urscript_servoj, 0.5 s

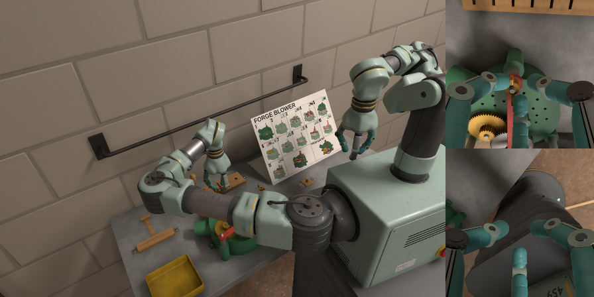R joints 112 24 -70 135 -95 117 55, 264 -80 320, 0 0 -100, -93 -37 0, 29, tips 0 -23 146, 20 11 146, -20 11 146. L joints 88 54 -88 107 -127 111 -29, 475 295 138, 0 0 -100, 70 -71 0, 21, tips 0 18 146, 17 -11 147, -15 -8 145. Torso joints 273. Base. Camera -287 461 876, 78 -20 -59, -31 -94 -10
servoj([1.9526, 0.4199, -1.2200, 2.3534, -1.6550, 2.0386, 0.9600]) # right
rq_move(202) # right
set_thumb([0.000, -0.023, 0.146]) # right
set_index([0.020, 0.011, 0.146]) # right
set_middle([-0.020, 0.011, 0.146]) # right
servoj([1.5408, 0.9474, -1.5310, 1.8607, -2.2110, 1.9328, -0.5104]) # left
rq_move(218) # left
set_thumb([0.000, 0.018, 0.146]) # left
set_index([0.017, -0.011, 0.147]) # left
set_middle([-0.015, -0.008, 0.145]) # left
set_torso([0.273])
set_base([0.000, 0.000, 0.0000])

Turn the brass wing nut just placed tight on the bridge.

servoj([1.9528, 0.4186, -1.2204, 2.3524, -1.6553, 2.0387, 0.9603]) # right
rq_move(203) # right
servoj([1.6181, 0.9520, -1.6421, 1.8874, -2.1403, 1.8518, -1.2219]) # left
rq_move(206) # left
set_thumb([0.000, 0.020, 0.146]) # left
set_index([0.019, -0.010, 0.147]) # left
set_middle([-0.020, -0.012, 0.147]) # left
set_base([0.000, 0.000, -0.0003])
